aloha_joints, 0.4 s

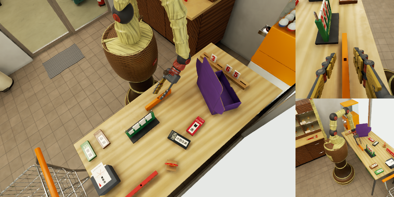R joints 6 18 60 91 -66 53 -12, 361 -237 907, -30 -70 -65, -92 40 -1, 46. Torso joints 340. Base. Camera 669 -669 1870, -33 34 -88, 87 48 -14
[0.109, 0.309, 1.055, 1.595, -1.143, 0.921, -0.201, 0.35, 0.340, 0.000, 0.000, 0.000]

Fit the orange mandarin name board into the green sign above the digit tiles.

[0.132, 0.391, 1.085, 1.527, -1.189, 0.896, -0.162, 0.35, 0.340, 0.000, 0.000, 0.000]
